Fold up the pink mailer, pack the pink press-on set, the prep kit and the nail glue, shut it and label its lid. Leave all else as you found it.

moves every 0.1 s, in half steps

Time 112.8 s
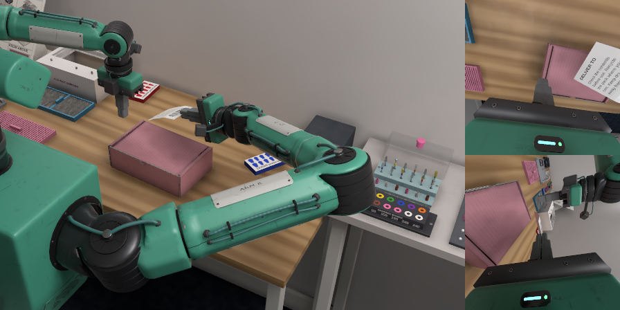C538 R475702559425530559476405519000e555657446 L437712572500600500586500449000e344651574

R441522452493464490500
R469512471497480495500
R489502488499492498500
R498498496
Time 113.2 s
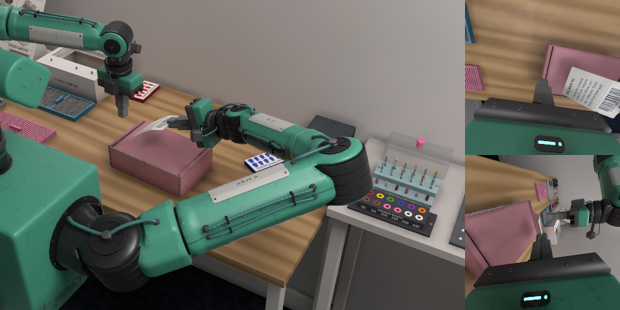C538 R469704554419534548470406517000e554654449 L437712572500600500586500449000e344651574

hold
R498502501
R500518500
R501534497
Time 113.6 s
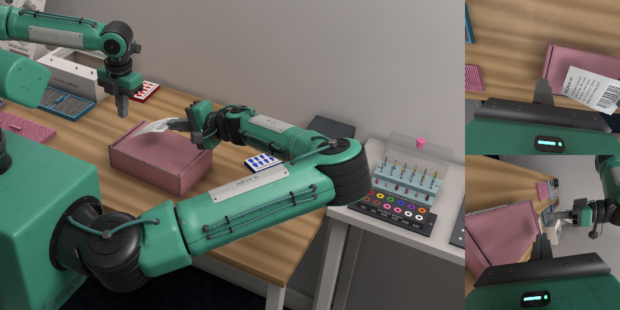C538 R470707554419534548470406518000e554655450 L437712572500600500586500449000e344651574

R503546496
R504548495 L503500496
R508544494 L518504486
R510542493 L537510476
